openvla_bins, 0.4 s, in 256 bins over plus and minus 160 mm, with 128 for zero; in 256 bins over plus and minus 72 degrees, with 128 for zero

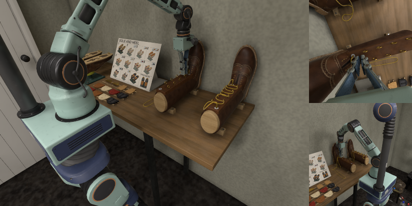R 160 -174 933, 11 84 53, -68 45 -58, 7. Base. Camera 534, -8 -84 -54

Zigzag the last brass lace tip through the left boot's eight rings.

128 125 125 128 127 128 38 128 128 128
